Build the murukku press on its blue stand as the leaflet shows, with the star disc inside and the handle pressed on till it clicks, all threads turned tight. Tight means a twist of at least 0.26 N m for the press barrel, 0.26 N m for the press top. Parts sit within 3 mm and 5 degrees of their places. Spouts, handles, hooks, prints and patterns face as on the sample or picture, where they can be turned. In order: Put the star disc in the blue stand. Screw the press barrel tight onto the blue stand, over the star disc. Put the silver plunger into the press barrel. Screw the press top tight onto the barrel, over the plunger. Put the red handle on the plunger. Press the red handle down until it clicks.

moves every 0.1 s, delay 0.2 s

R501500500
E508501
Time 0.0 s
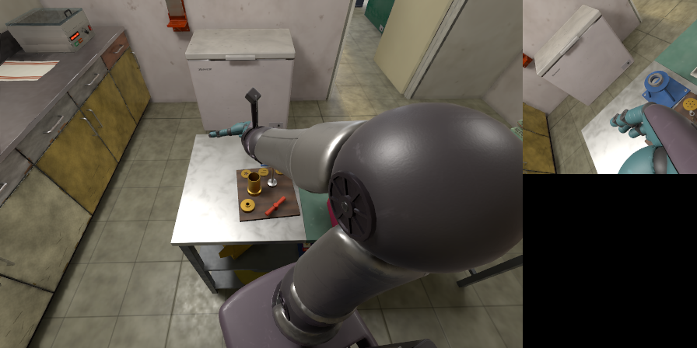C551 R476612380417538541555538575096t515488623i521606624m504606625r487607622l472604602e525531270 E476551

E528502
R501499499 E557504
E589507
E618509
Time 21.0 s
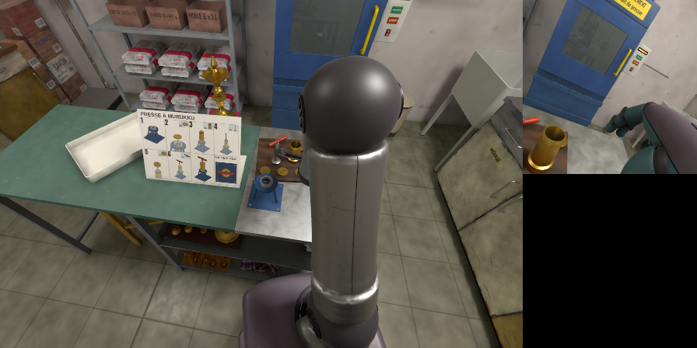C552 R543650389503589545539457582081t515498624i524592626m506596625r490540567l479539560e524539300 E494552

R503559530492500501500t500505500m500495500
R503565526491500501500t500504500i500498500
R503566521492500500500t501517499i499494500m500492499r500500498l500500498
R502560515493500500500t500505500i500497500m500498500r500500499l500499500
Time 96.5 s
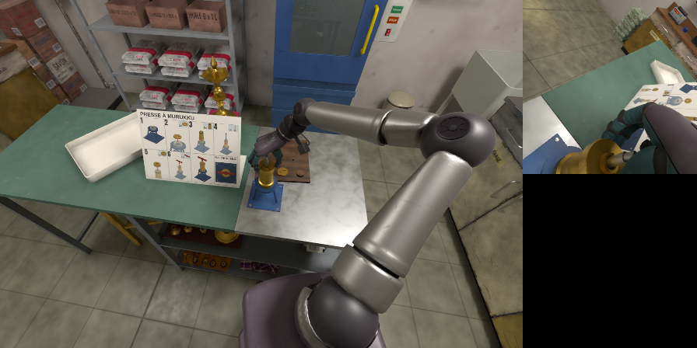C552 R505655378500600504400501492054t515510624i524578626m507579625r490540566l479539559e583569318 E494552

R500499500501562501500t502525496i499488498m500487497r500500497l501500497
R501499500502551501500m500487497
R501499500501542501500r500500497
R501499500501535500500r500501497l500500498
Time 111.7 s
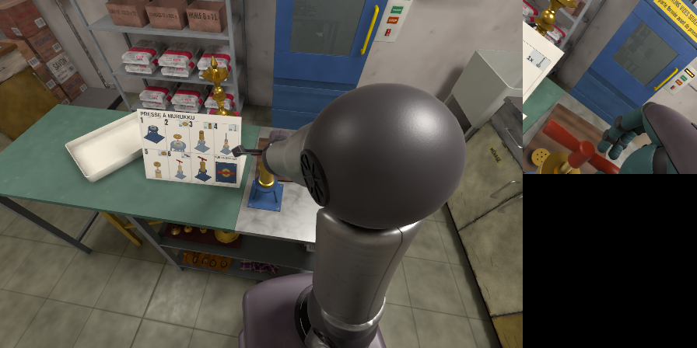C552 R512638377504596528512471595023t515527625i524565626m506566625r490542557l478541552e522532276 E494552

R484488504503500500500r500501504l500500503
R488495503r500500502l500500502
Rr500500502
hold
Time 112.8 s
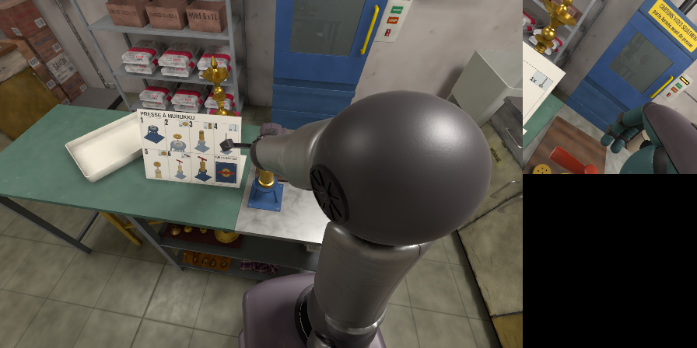C552 R506632378504595532512467594037t515521625i523573626m506572625r490540566l479539559e523532273 E494552

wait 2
R502499499t500501500
Rt515506500i501510500m500505501r500500501
Rt540527492i502533496m500526503r500500517l500499506
Rt551547477i503553486m499551497r497527548l496507529
Rt537562461i502557474m498565483r493578547l487539544
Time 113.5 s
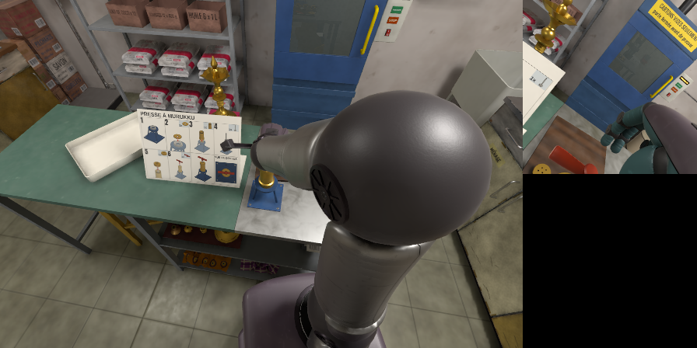C552 R506632378504595532512467594038t523524625i524577626m506575626r490540567l479539559e523532273 E494552

Rt503562454i501539475m498550479r493598517l479575525
Rt489541469i500519485r496577488l483575499
Rt493516486i500504497m499511491l494544486
Rt498500501i497491509m499499501r500511491l500509494
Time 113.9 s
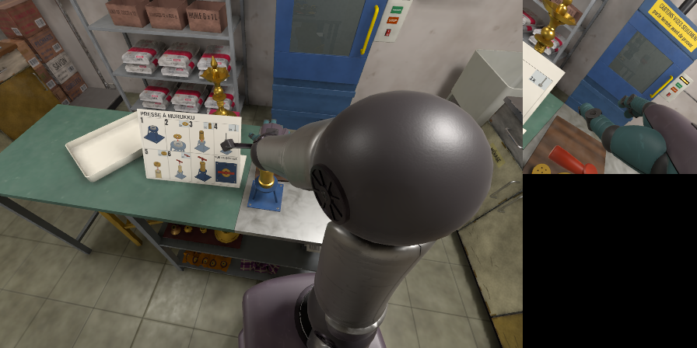C552 R506632378504595532512468594039t571583590i526636604m505639615r484606620l464572605e523532273 E494552

Rt498484511i491460526m499462517r501481512l501494504
Rt487471514i491429527m500413506r503433515l507461513
Rt475460508i494421515m502405470r506404484l515430493
Rt467458495i499442501m503435450r506423451l516432467
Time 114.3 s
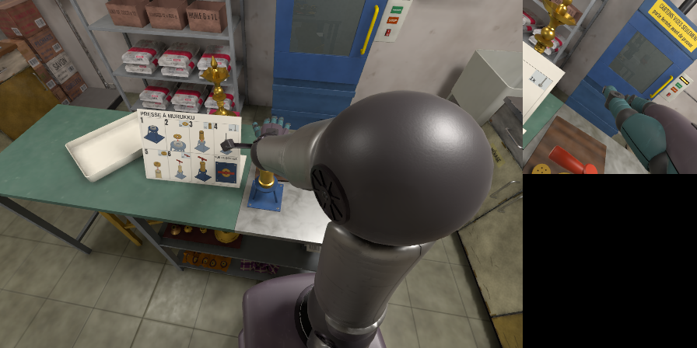C552 R506632378504595532512467594022t560597580i523630610m504640614r483638604l459614593e523532273 E494552

Rt474469492i500472496l507460460
Rt485482495i501491498l505490471
Rt494494498i501496499r501500493
R501501499t498498498i500498499m500500499l501500495
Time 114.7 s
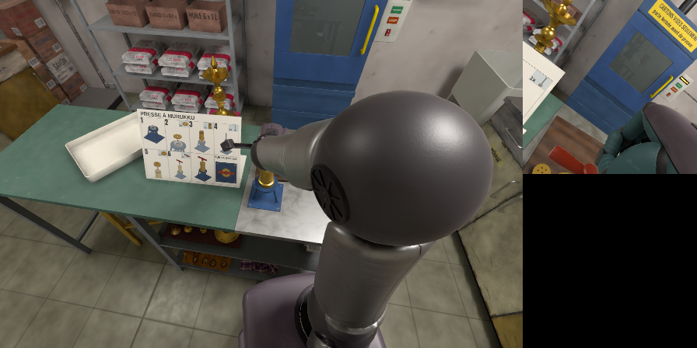C552 R506632378504595532512467594000t528551584i517552626m506544578r489540573l474538571e523532273 E494552

R501505499i500498499
R502510499
R502511500i500502501
R502511500i500502501
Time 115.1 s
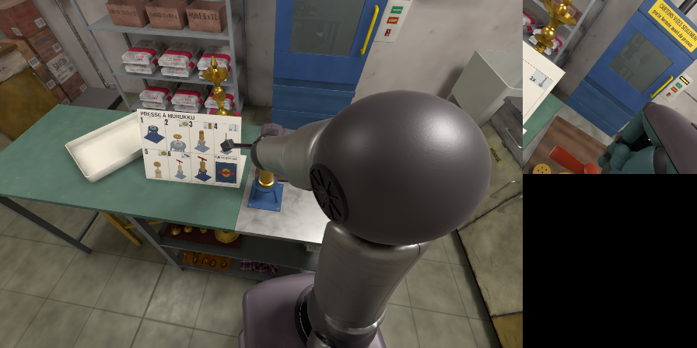C552 R506633378504595532512467594000t522544581i517546624m506543575r490540566l478538559e522532274 E494552

R501509500
R501509499
R501509499
R501511499
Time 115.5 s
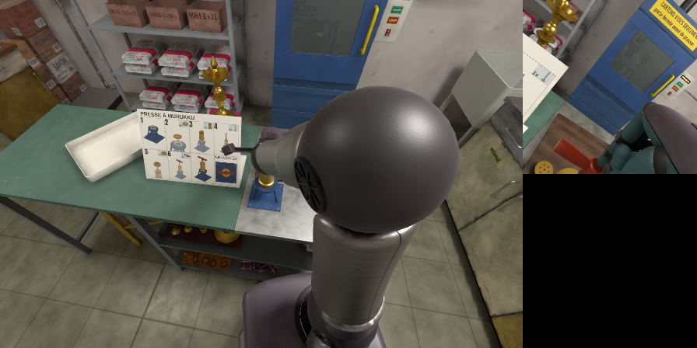C552 R507637378504595532512467594000t522544580i518548625m506543575r490540566l478538559e520533277 E494552

R501514499
R501516499
R501516499i499499500
hold
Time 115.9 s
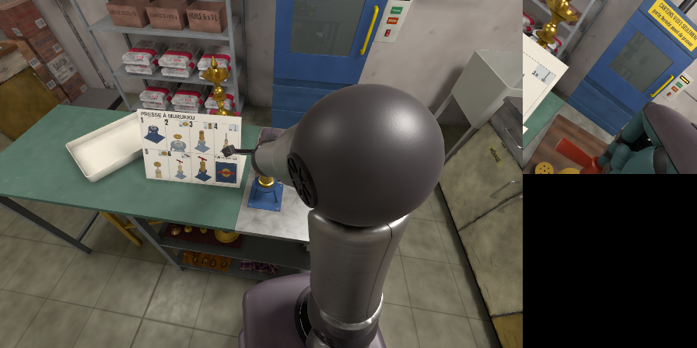C552 R506637379504594534512466593000t522544580i517549625m506543575r490540566l478538559e519533278 E494552

R501511499
R501505499i500499500
R502499499
R502491499i500499500
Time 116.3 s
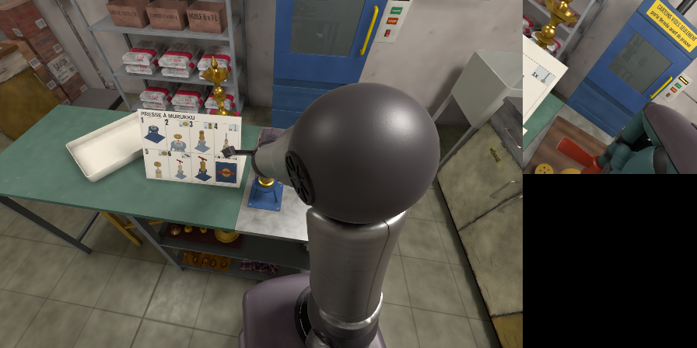C552 R506637379503594535513465593000t522544580i517549625m506543575r490540566l478538559e519533279 E494552

R502481497i500498499
R501470494
R500463487
R499462483
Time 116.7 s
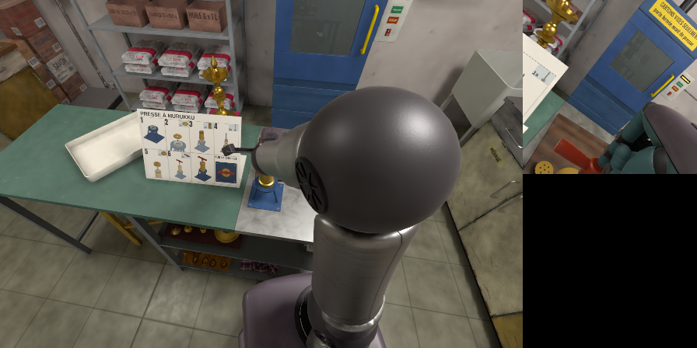C552 R507634377504595532512467594000t522544580i517547624m506543575r490540566l478538559e523532273 E494552

R499468482i500499500
R499476484
R500486489i500500501
Ri500501500
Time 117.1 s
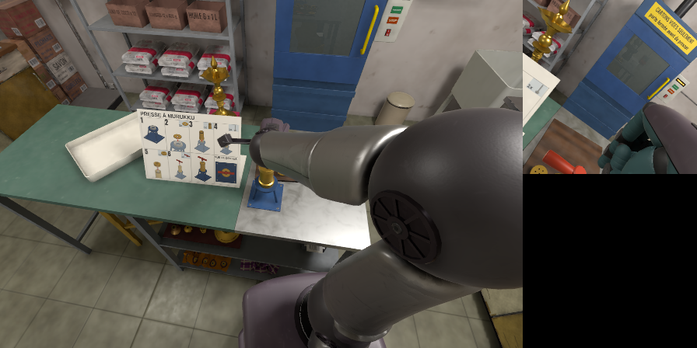C552 R506623373504594533512467594000t522544580i517547624m506543575r490540566l478538559e535530265 E494552

hold
hold
hold
Rt499500502i499505501
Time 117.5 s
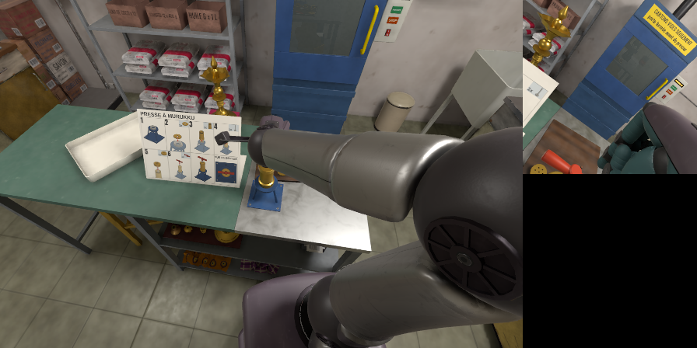C552 R506620371504595532512467594000t522544580i518546624m506543575r490540566l478538559e537530264 E494552

Rt499500515i498519505m499501511r500499505l500500501
Rt497484537i497539505m498510532r499501524l501497514
Rt495456542i501550501m498538547r497527550l499511539
Rt495445527i502539498m498559538r497555550l495543547
Rt497460509i503525496m499553519r498564530l493566529
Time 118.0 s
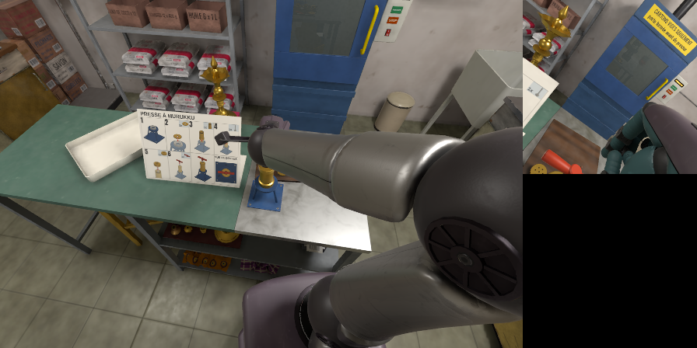C552 R506620371504595532512467594004t519539605i515570629m505546596r490538581l478536567e537530263 E494552

R501499499t499479498i504514496r500538508l496556506
Rm500511500r500518498l499525495
Rr500508498l500509495
hold
